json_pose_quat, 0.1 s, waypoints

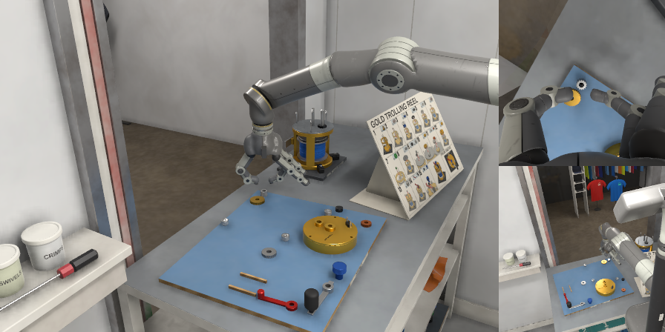R 827 25 858, 6 -8 -99, -82 -58 0, 28, tips 0 -27 158, 30 124 157, 0 24 160, -30 125 157. Base. Camera 105 1147 1522, 52 -75 -41, -83 -55 -4
{"arm": {"position": [0.827, 0.025, 0.858], "rotation": [0.022, 0.887, -0.460, 0.046], "gripper": 0.028, "thumb": [0.000, -0.027, 0.158], "index": [0.030, 0.124, 0.157], "middle": [0.000, 0.024, 0.160], "ring": [-0.030, 0.125, 0.157]}, "base": [0.000, 0.000, 0.000]}

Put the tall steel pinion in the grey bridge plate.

{"arm": {"position": [0.827, 0.025, 0.830], "rotation": [0.026, 0.887, -0.459, 0.048], "index": [0.030, 0.125, 0.157], "ring": [-0.030, 0.124, 0.157]}}
